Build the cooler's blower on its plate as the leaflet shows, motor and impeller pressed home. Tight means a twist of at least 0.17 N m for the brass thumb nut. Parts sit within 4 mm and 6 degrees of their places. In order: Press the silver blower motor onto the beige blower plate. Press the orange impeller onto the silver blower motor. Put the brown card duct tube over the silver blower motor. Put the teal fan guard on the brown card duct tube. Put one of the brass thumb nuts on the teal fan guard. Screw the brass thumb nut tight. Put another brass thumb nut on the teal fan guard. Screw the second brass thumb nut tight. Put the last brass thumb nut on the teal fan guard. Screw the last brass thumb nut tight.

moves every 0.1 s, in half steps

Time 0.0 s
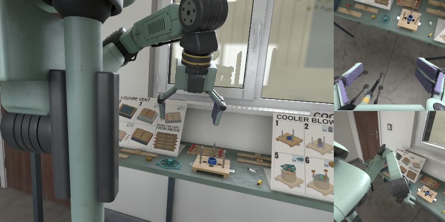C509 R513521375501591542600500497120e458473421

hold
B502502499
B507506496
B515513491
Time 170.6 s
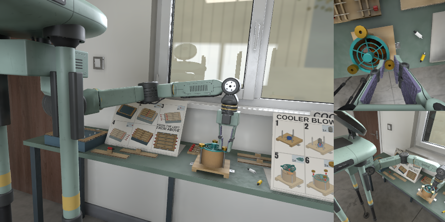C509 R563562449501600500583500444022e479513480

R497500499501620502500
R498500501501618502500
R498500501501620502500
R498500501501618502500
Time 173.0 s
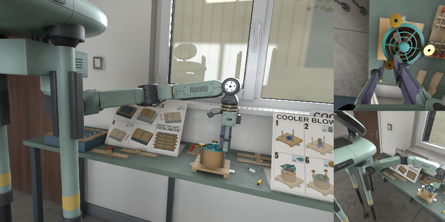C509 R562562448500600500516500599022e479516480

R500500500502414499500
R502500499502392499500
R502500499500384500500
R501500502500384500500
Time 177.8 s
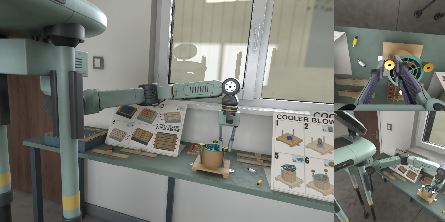C509 R563562448500600500407500536022e479515480

R498500501500620500500
R498500501500618500500
R498502501500616500500
R498502501500616500500
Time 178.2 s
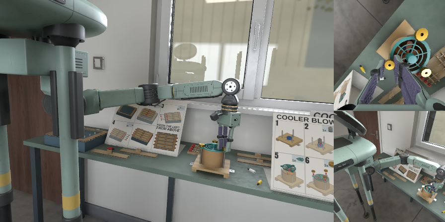C509 R563562448500600500470500595022e479515480

R498500501500594500500
R498500501500570500500
R500500500500538500500
hold
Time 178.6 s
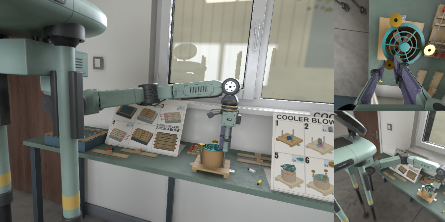C509 R563562448500600500521500598022e479515480

hold
R500500500500474500510e502508499
R500500500500444500509
R500500500500416500500
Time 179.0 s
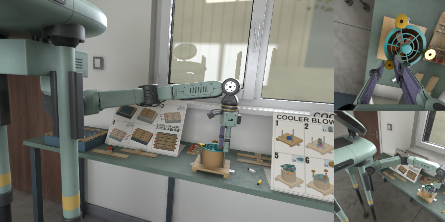C509 R562562448500600500510500600026e479516480

R500500500500394500500
R500500500500384500500
R501500502500382500500
R501500502500382500500
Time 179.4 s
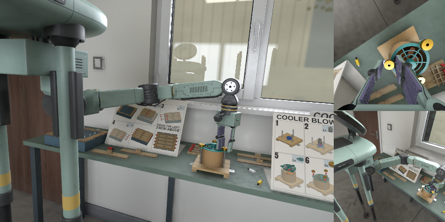C509 R563562448500600500427500569031e479515480

R500500500500382500500e502502499
R500500500500382500500
R500500500500382500500
R501500502500380500500
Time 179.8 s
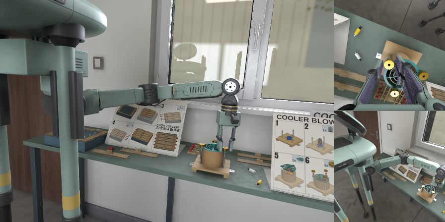C509 R563562448500600500401500487031e479515480

R501500502500382500500
R500500500500382500500
R500500500500380500500e500504500
R498500501500380500500
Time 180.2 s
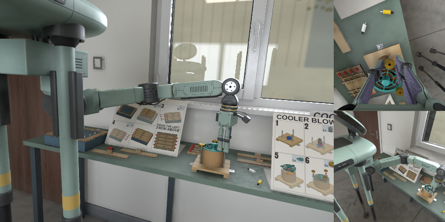C509 R563562449500600500448500415031e479514480

R498500501500380500500
R500498500500382500500
R499500498500384500500
R499502498500384500500
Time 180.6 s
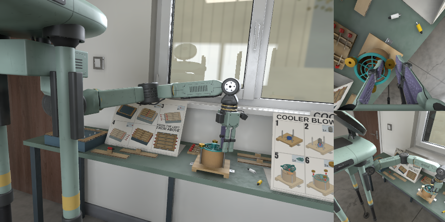C509 R562562449500600500534500406031e479514480

R500502500500382500500
R500500500500382500500e502500499
R499498498500382500500
R499500498500382500500
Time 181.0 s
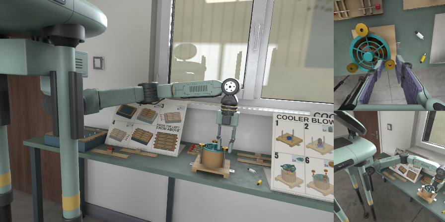C509 R562562448500600500594500467031e479513480

R500500500500380500500
R500500500500382500500
R500500500500384500500e502502499
R500500500500402500500
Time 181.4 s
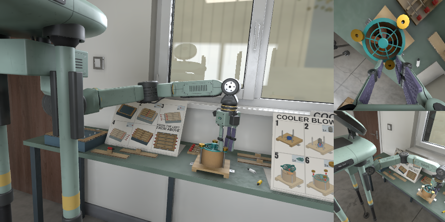C509 R562562449500600500585500553031e478513480

R499500498500436500484
R499500498500486500500
R500500500500538500500
R500500500500578500500
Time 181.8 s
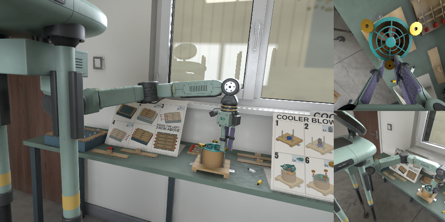C509 R562562448500600500576500565023e478512480

R498500501501604502500
R498500501501610502500
R498500501500612500500
R498500501498616501490
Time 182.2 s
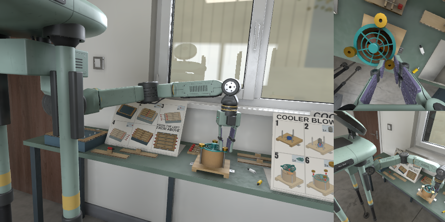C509 R563562448500600500600500501022e478513480

R498500501500616500500
R498498501501614502500
R498498501501616502500e504512499
R498498501501614502500
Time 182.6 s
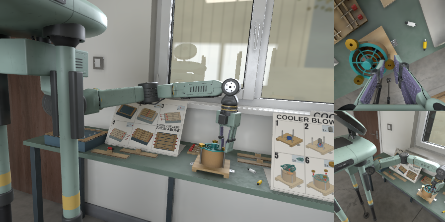C509 R563563449500600500557500418022e479514480

R498498501500616500500
R498498501500616500500
R498498501501616502500
R498498501501614502500
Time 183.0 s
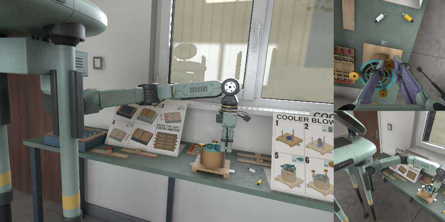C509 R563563449500600500475500403022e479515480

R498498501501616502500
R498498501500616500500
R498498501500614500500
R498498501500616500500
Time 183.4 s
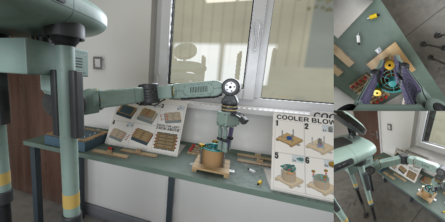C509 R563563448500600500411500455023e479515480

R498498501501616502500
R498498501501618502500e503506497
R499498503500618500500
R498498501500618500500
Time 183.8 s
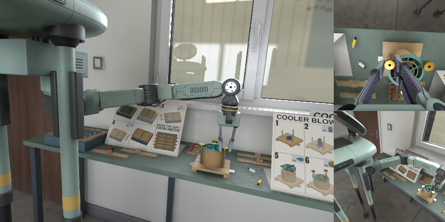C509 R563563448500600500404500529023e479516480

R498498501502610499500
R498498501500590500500
R500498500500566500500
R497498499500538500500
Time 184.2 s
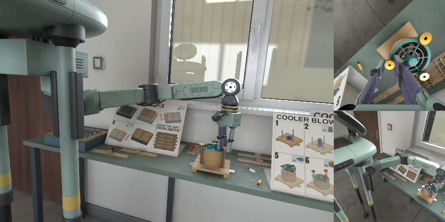C509 R563563448500600500452500588023e479515480

hold
hold
R498498501501474502510
R498498501500444500509
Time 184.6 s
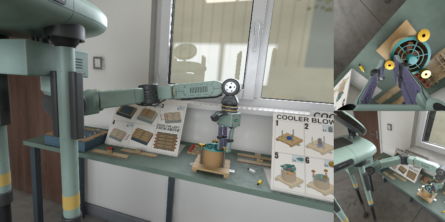C509 R563563448500600500451500587023e479515480

R498498501500414500500
R501498502500392500500e500506500
R502500499500384500500
R500502500500380500500
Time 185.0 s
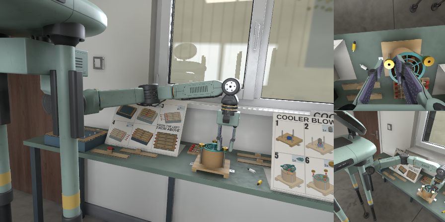C509 R563562448500600501405500530031e479516480

R500502500500382500500
R501500502499388498500
R500500500499404498500
R498500501500436500484
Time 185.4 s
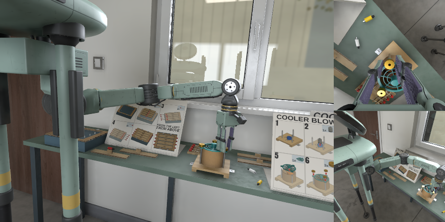C509 R563562449500600500413500451031e479515480

R500500500500488500500
R500498500500540500500
R500498500500582500500
R499498498501604502500
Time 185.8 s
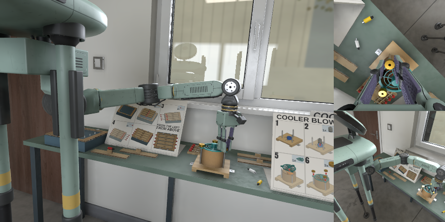C509 R563563448500600500405500470023e479515480

R498498501501596502500
R498498501500570500490
R500498500500540500500
hold
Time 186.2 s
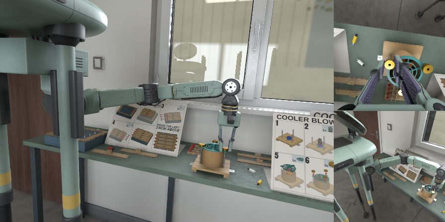C509 R563563448500600500402500522022e479515480

R497498499500504500500
hold
hold
hold
R497498499498522501500
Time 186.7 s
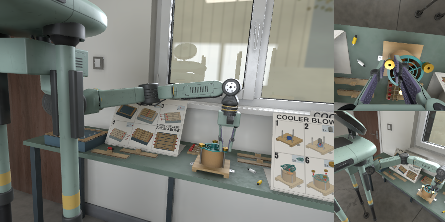C509 R563563448500600500403500525022e479515480

R497498499498548501500
R497498499500574500500e502506499
R498498501500592500500
R498498501500582500500
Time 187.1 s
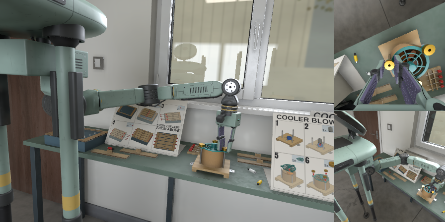C509 R563563448500600500431500573023e479516480

R500498500500560500500
R500498500500536500500
hold
hold
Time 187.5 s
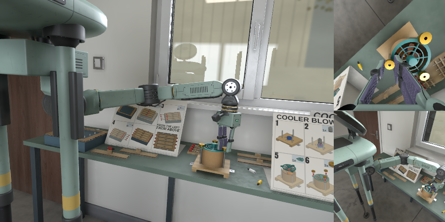C509 R563563448500600500448500586022e479516480

hold
R498498501500542500500
R497498499500578500500
R498498501500558500500
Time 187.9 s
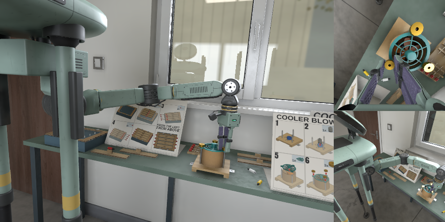C509 R563563448500600500480500598022e479516480

hold
hold
hold
R500498500500502500512
hold
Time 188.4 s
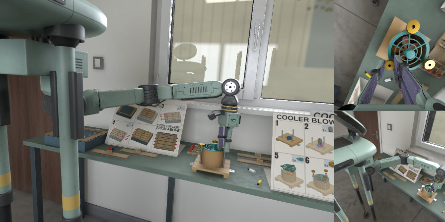C509 R562563448500600500484500599022e479516480

hold
hold
hold
R500500500
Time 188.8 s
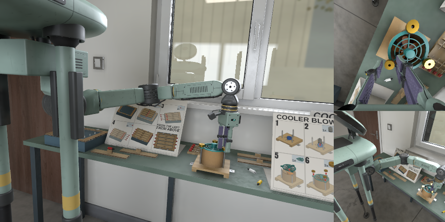C509 R563562448500600500484500599034e479515480

R498488501502498499500
R496468501501494497500
R495454504502478493540
R490452506501452487540
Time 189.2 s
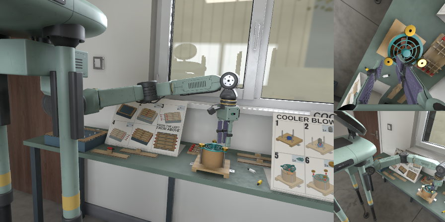C509 R562555449504600501472500596035e478512481

R486454508500434478540e464488534
R483460511497426475540
R479464513492424475540
R478464515490420476536
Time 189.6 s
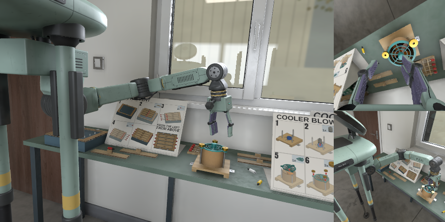C509 R557546451521598505426512566067e469510489

R475466514487420477500
R474468515483420479500
R472466515481422479500
R472466515480426482500e465496520
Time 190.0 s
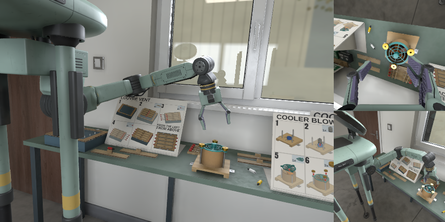C509 R552539455532594509406531512089e459507495

R474470515483442485500e469502519
R475474514487464490500
R482480509494482496500
hold
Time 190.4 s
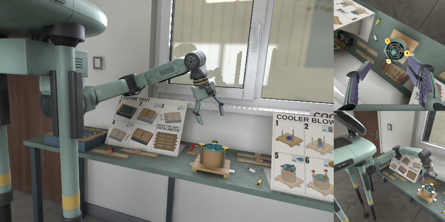C509 R547534457536593510408537486090e454507498

R500500500500498500500
hold
hold
hold
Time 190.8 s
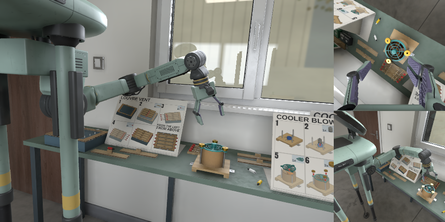C509 R547534457536593511408537486090e454506498

hold
hold
hold
hold
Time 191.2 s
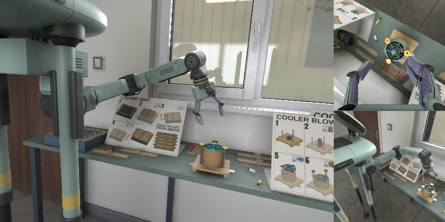C509 R547534457536593511408537486090e454506498

hold
hold
hold
hold
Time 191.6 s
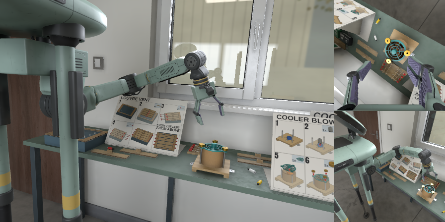C509 R547534457536593511408537486090e454506498

done
